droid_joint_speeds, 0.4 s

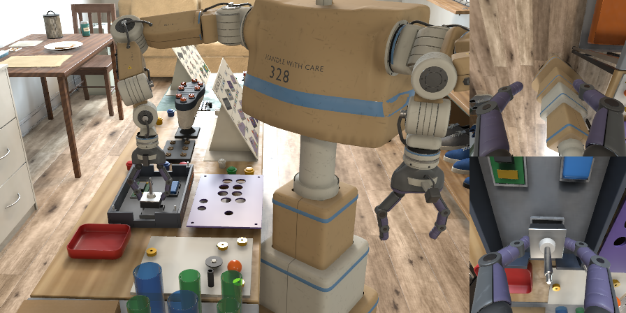R joints 86 58 -120 114 -53 -17 13, 311 -346 63, 8 6 -99, -62 79 0, 47, tips 0 -33 146, 0 30 146. L joints 120 64 -122 138 -78 5 -67, 261 362 213, 0 0 -100, 67 -75 0, 78, tips 0 48 146, 0 -47 147. Torso joints 585. Base. Camera 1068 628 749, -68 -60 -43, -65 76 -2

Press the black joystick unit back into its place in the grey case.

[0.00, -0.01, 0.00, 0.00, 0.00, 0.00, 0.01, 0.75, 0.000, 0.000, 0.000, 0.000, 0.000, 0.000, 0.00, 0.00, 0.00, 0.00, 0.00, 0.00, 0.00, 0.38, 0.000, 0.000, 0.000, 0.000, 0.000, 0.000, 0.000, 0.000, 0.000, 0.000]
